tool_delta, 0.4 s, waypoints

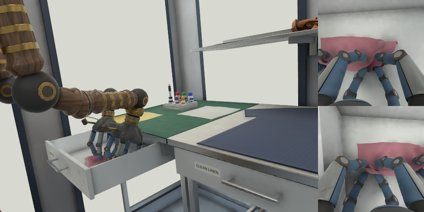R -206 381 904, -38 92 -11, 7 15 99, 34, tips 0 -27 179, 27 0 179, 0 27 179, -27 0 178. L -302 381 1021, -19 92 -35, -98 -15 13, 36, tips 0 28 179, 28 0 179, 0 -28 179, -27 0 179. Base. Camera 1083, -2 17 99, 99 11 0

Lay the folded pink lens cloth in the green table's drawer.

R497507491496496499509t500496500i504500500m500505500r495500500 L493497490504496500507t500503500i504500500m500496500r496500500 B500500500
